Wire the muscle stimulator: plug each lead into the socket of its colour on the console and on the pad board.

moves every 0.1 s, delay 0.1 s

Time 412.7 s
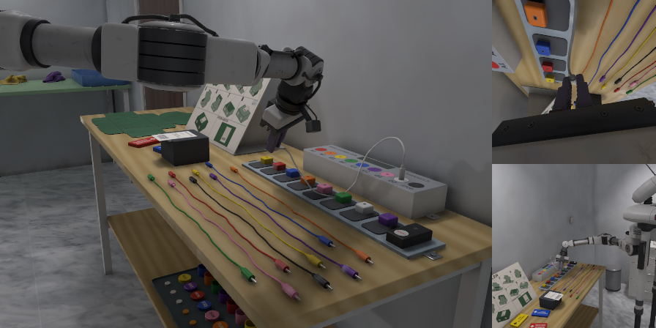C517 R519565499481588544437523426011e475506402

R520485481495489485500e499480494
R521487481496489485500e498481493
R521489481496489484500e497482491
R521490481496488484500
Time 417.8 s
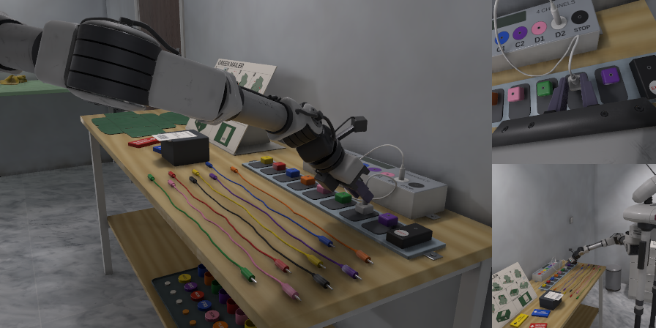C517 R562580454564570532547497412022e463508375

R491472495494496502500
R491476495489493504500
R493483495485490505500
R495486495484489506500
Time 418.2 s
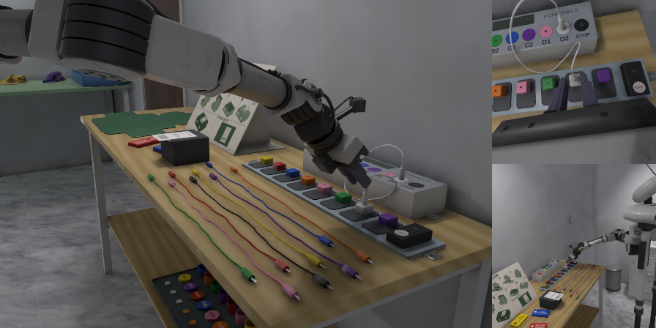C517 R559571452560575529552492415022e463499374

R495486494484489506500e505472514
R494486493484489506500
R494487491484489506500
R494488490484489506500
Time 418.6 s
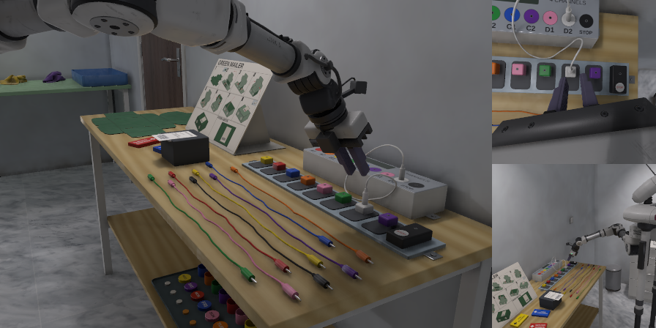C517 R557565450549585520566478428022e465487379

R494490489484489506500
R494492487484489506500
R494494486484489506500
R495495485484489505500e502488511
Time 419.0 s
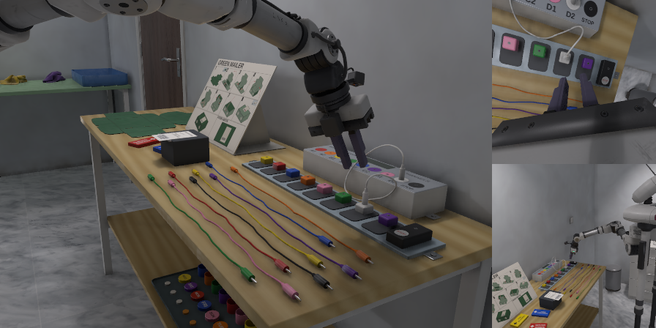C517 R554560445539592506579470446022e466482383

R494498485484489505500e503489512
R495500485484489506500e503492512
R495502484484489506500e504495512
R495504485484489506500e503496512
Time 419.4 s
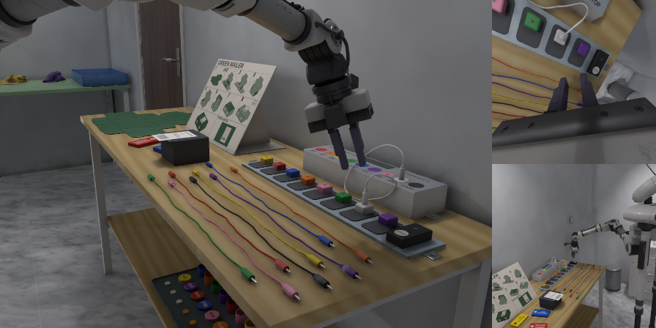C517 R551559438531595488589467469022e468477389

R495505485484489506500
R495506485485489506500
R496507485485489505500
R496509486484489505500
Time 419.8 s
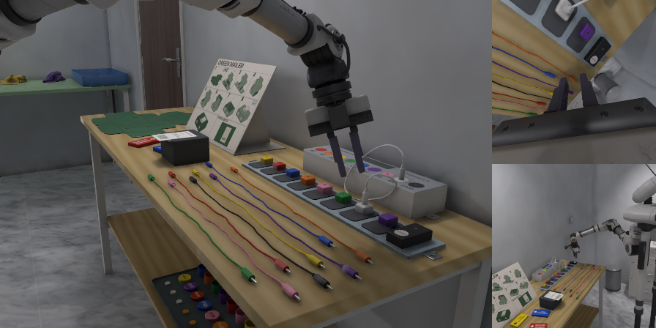C517 R549561432526592472595471491022e469477393

R496510488484489506500e507511510
R497511489484489506500e506513508
R497512488484489505500
R497513489484489505500
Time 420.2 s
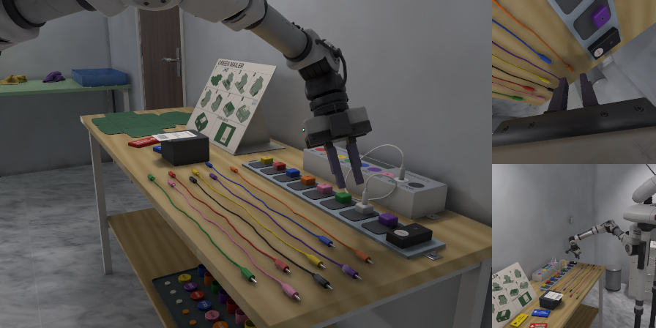C517 R548565427524586455597480513022e472481397

R497513491484489505500
R498514491484489505500e506517509
R497516492485490505500
R497519492487492505500
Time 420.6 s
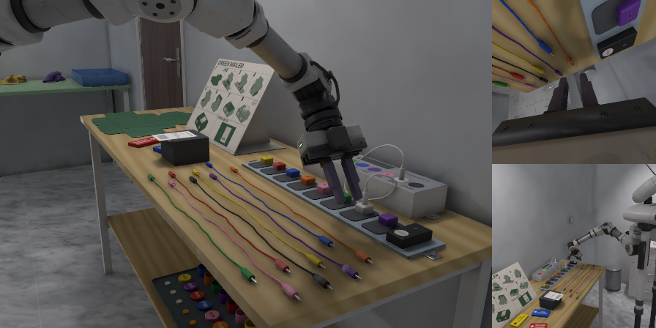C517 R546571423526576440595492531022e474487402

R498515494491494503500
R498509497
R499502499499499500500
hold
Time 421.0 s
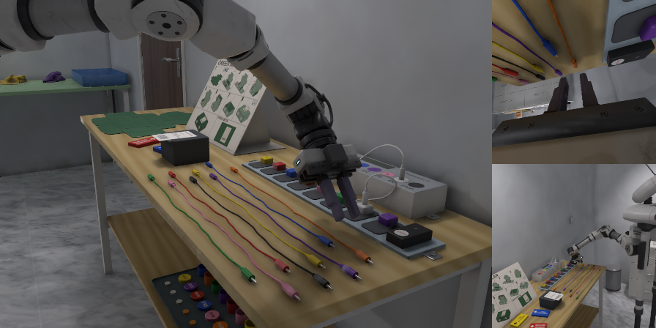C517 R546576421528570434592500538022e475489404

hold
R504509493e500513493
R508518485500501500500e500523490
R510524479
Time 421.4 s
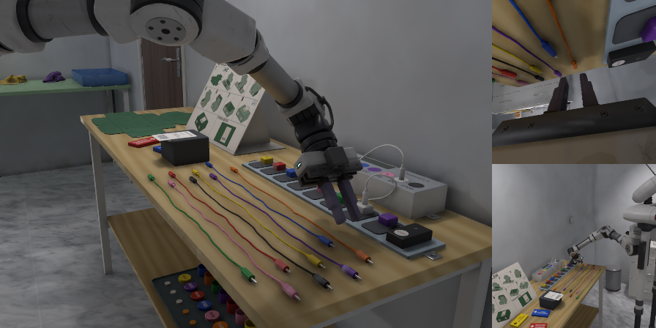C517 R547580418527570434593500538022e475494402

R510524481500501500500
R508521485
R505516490
R503509495
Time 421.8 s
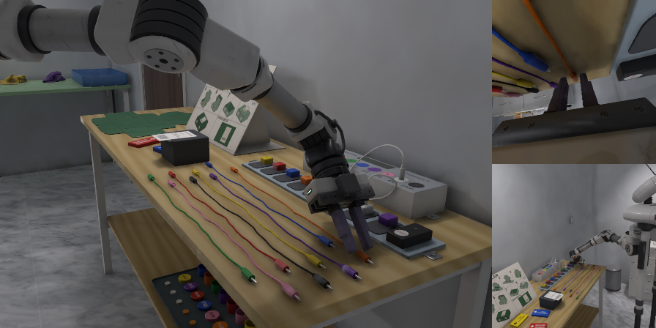C517 R550588411526570433593500537022e475501401

Re498505496
hold
hold
R500502499500500500479
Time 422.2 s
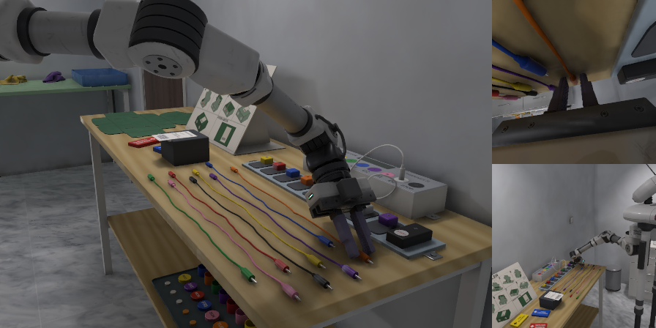C517 R550589411527570434593500537022e475502400

hold
hold
hold
hold
hold
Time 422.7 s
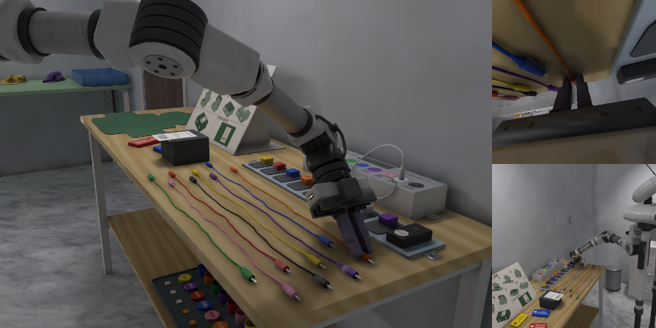C517 R551589411527570434593499537010e475502400

R499499499
R500486500502502500500
R501470502504503499500
R502458509509506497500
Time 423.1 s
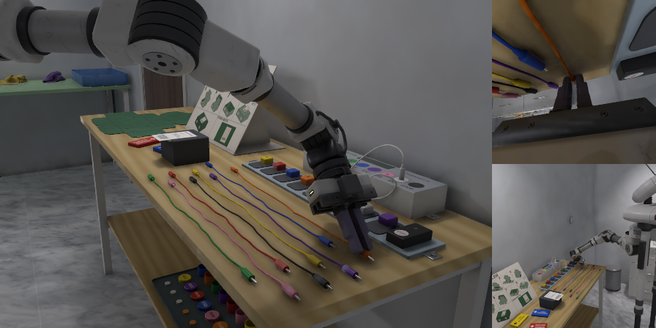C517 R551585411526571434593499536010e475501399

R502456516513509495500
R503458523515511495500
R503463530516511495500e498484499
R503467534516511495500e499486503
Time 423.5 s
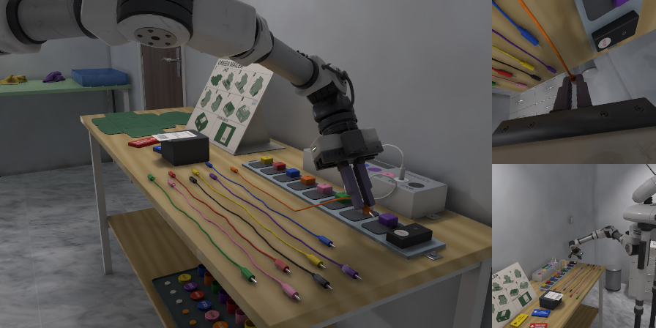C517 R552568419524580446597487522010e473492395

R503471537515511494500e500489506
R503475539515511494500e501494507
R503479541516511495500e502496509
R503482541516511495500e502498509
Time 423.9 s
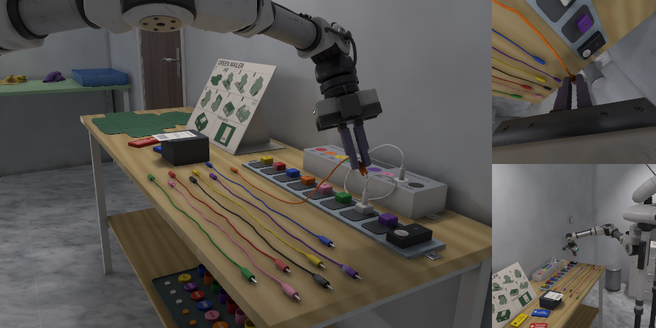C517 R553556434523589461597476503010e473487397

R503483542515511494500e502499509
R503486542515510494500e502500509
R503487542516510494500e502500508
R503489542516511494500e502502508
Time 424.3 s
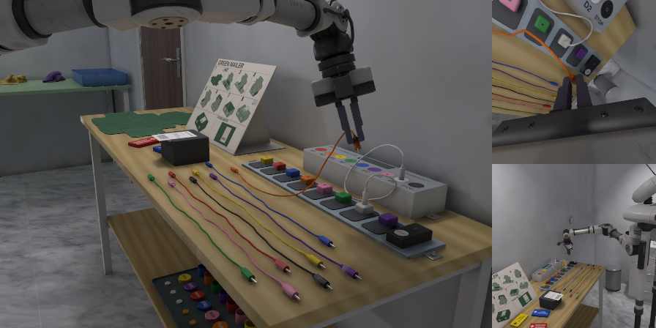C517 R554549452526594478593469482010e474486401

R502490542516511494500e503503509
R502492543516510495500e503504510
R502493543516510495500e503505510
R502495542516511494500e503505509
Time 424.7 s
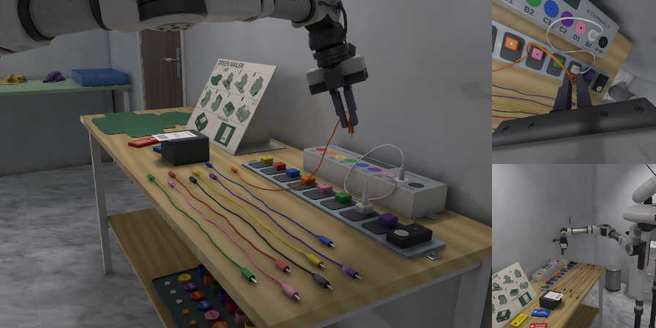C517 R555545470532595495586469460010e475487405

R501497542515511494500
R501498542515511494500
R501500542516510494500
R501502542516510494500e502510509
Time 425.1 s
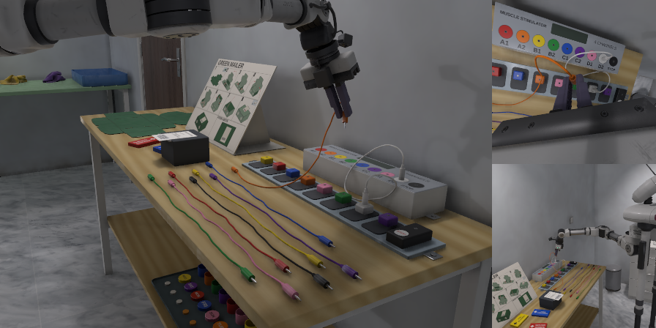C517 R556544489542590512574474438010e476492411

R501503541516511494500e502508511
R500506541516511494500e502509512
R500509540516511495500
R500513540516510495500
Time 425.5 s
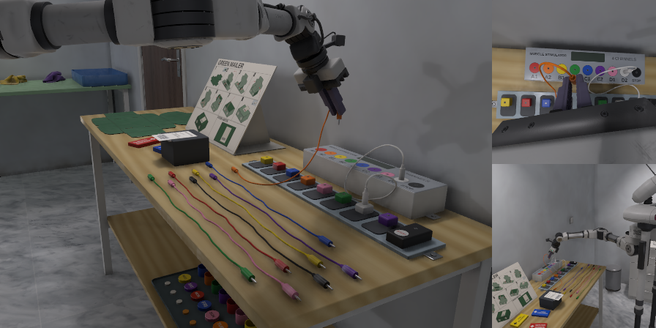C517 R557546504551583523563482424010e477494414

R500518537515510494500
R500527532515510494500
R500533526513509495500e499526511
R500535517508506497500e498524510
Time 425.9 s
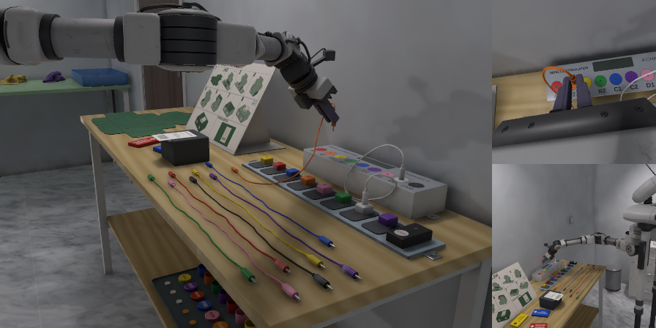C517 R557557520562572532549497413010e478506422

R500531508e498517507
R500520502
hold
hold
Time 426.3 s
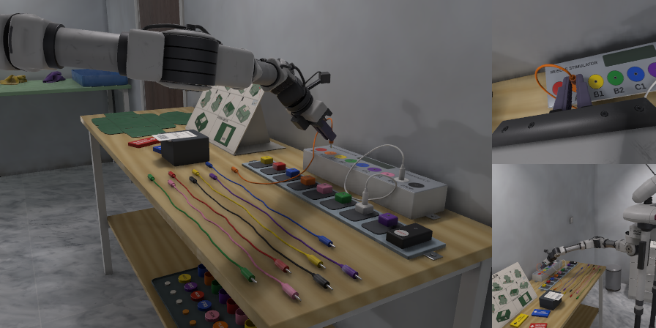C517 R557566522564570533547498412010e477511424

hold
hold
R500505500501500500500
R500509500
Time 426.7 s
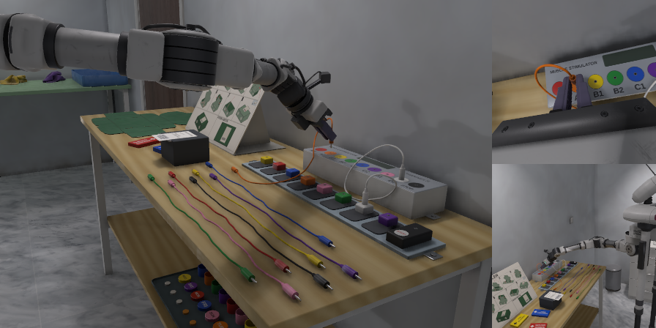C517 R557566522564570533547498412010e477511424

R500511500501500501500
R500510500
R500512500
R500514500
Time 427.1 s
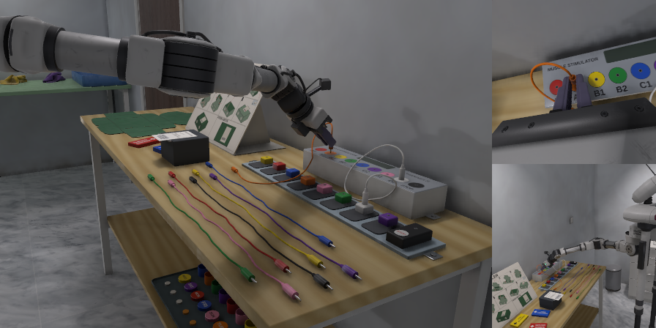C517 R557570522563570534547500412010e477514424

R500517500499500502500
R499519500498500503500
R499519500
R499515500
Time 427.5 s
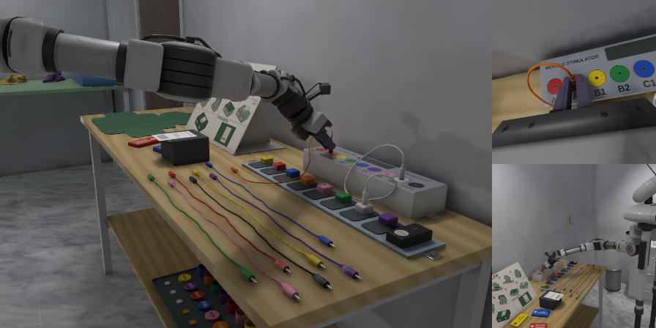C517 R557573522563570534547500412010e477516425

R500506500499500502500e500497501
R500499500500500501500e501494499
R500498500500500500500
hold
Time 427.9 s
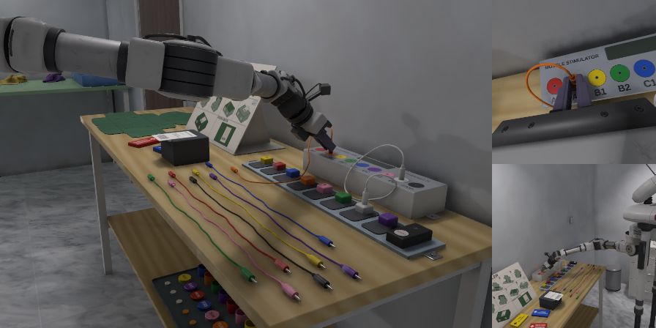C517 R557573522563570534547500412010e477515425

hold
R500497500500500500512
hold
hold
hold
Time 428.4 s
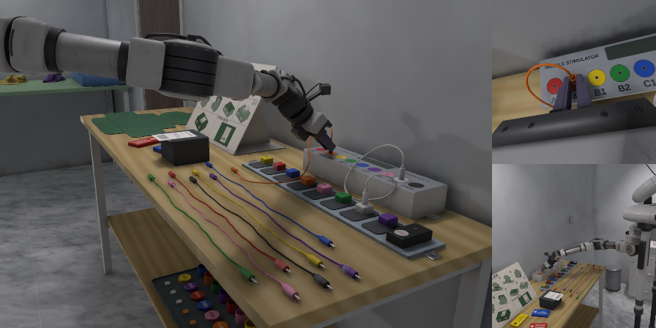C517 R557573522563570533547500412011e477515425

R499499499
R495487497500501501500
R490474495501503503500
R488470495503506508500
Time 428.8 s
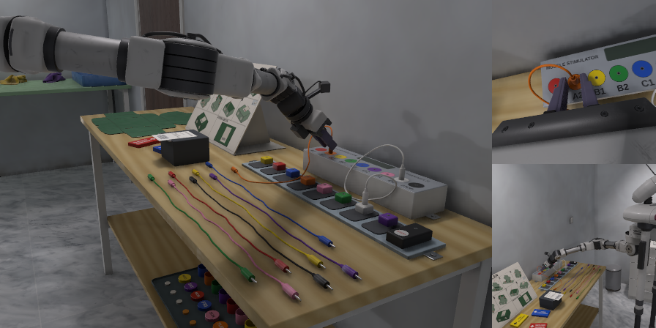C517 R556570522563570533547500412022e477513424

R488476496504509513500e501485497
R487482497505511515500
R485484497505512515500
R483486497505512515500
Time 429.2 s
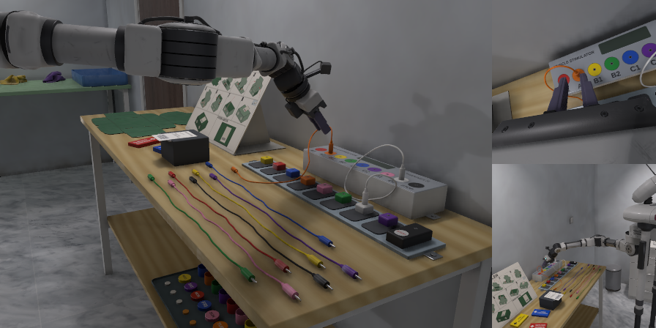C517 R551559520555577531535512407022e478508421

R482488498505512515500
R480492498505512516500
R479495498505512516500e500498499
R479497498505512515500e500499498
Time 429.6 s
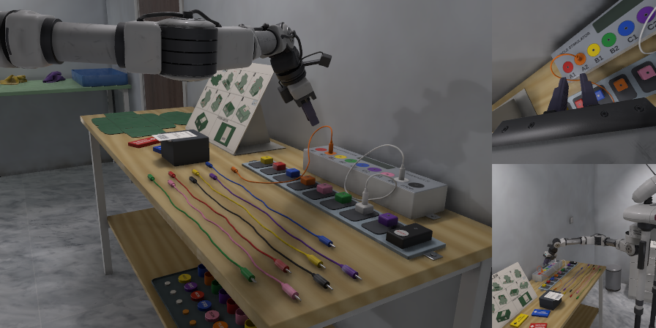C517 R543554519543586528514525404022e478506422

R479498498505512515500e500502498
R478501499505512515500e499506496
R478503499505512515500e499506495
R478504499506511515500
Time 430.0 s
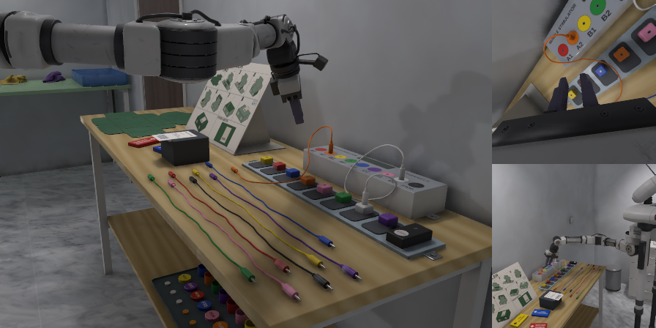C517 R533554519527592530488534407022e478508420

R478505499506511516500
R478506500505512516500
R479507500505512515500
R479508500505512515500
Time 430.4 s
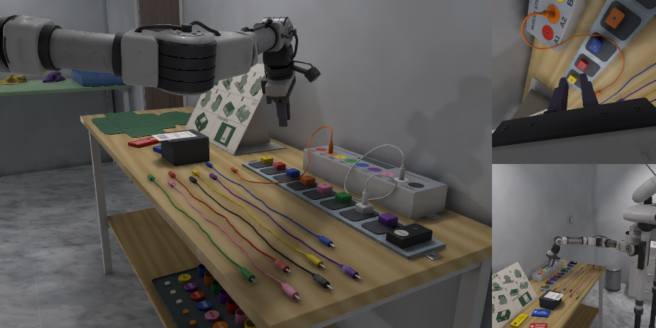C517 R524556519511593534465536414022e477513418

R480508499505512515500
R480510500505511515500
R481510500506511515500e496516491
R481511500506512516500e495516489
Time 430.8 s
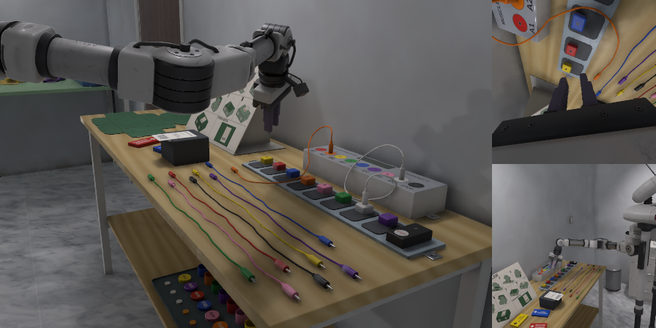C517 R516559518499592540446533423022e476518415

R481512500505512516500
R482513499505511515500
R483513500505511515500
R483514500506512515500
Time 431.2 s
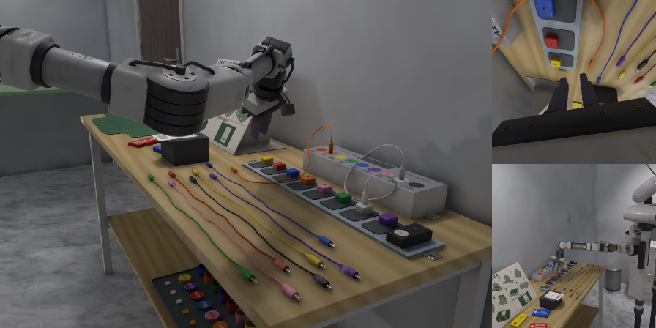C517 R508565518486586550425523438022e473528410

R483515500506512515500
R484516499505512515500
R486517500505511515500
R487519500505510513500
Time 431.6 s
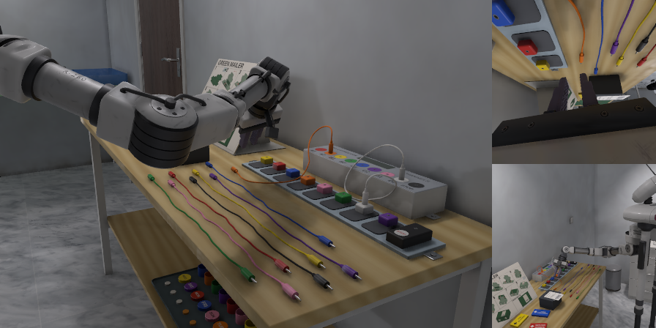C517 R501571518478577559412510454022e467539406

R488519500504508510500
R492513499502504506500
hold
hold
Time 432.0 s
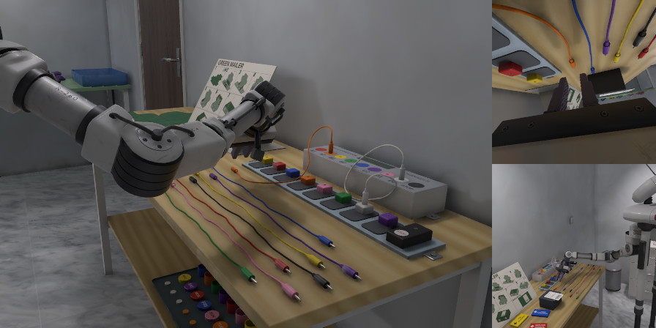C517 R497578518474571565407501463022e463546404

hold
R497509508e502499504
R495518516500501500500
R493524521
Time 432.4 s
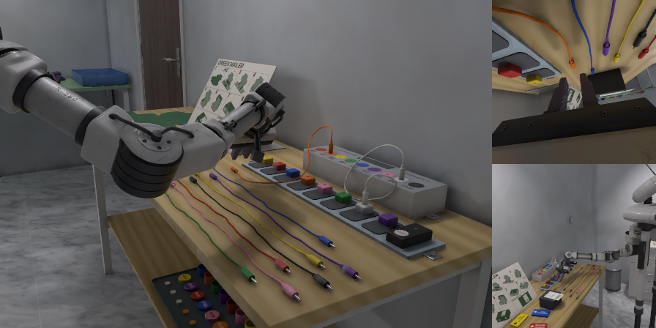C517 R497579519474571565407501463022e464546404

R493524520500501500500
R494520515
R496516510
R499509505
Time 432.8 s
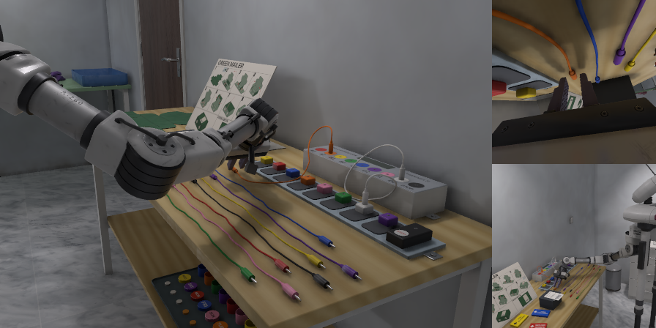C517 R494588527475571565407500463022e463549410

hold
hold
R500501500500500500478
hold
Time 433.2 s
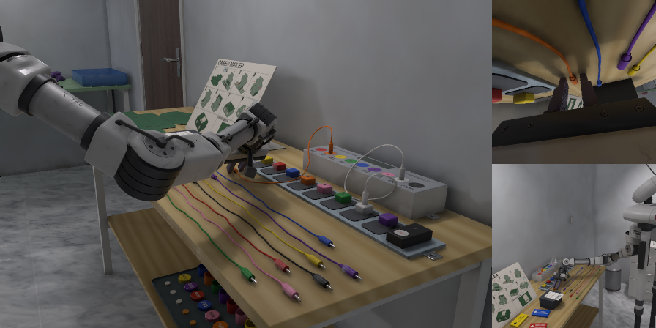C517 R494590528475571566407501463022e462550412

hold
hold
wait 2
R501494501499500499500
R501480500498498497500
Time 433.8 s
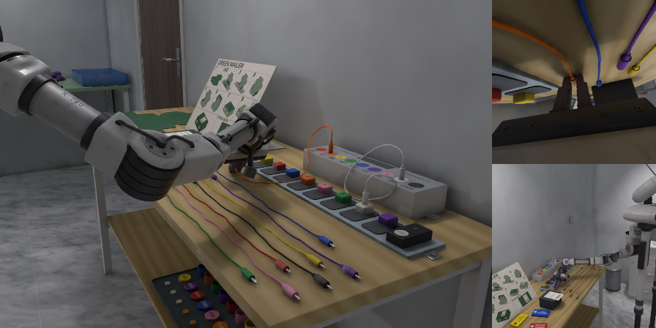C517 R493590528475571566407501463010e462550412

R502470499498494493500e513478499
R504469498496491489500
R506472498495489486500
R508474497495488485500
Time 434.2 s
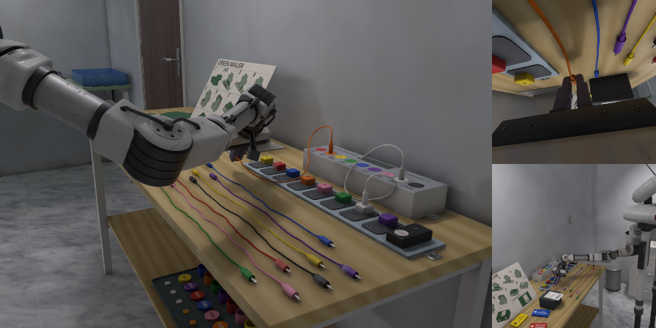C517 R495579528478577560411509455010e468540412

R511476494495488485500
R512478493494488486500
R513480492494489486500
R515481491494489485500
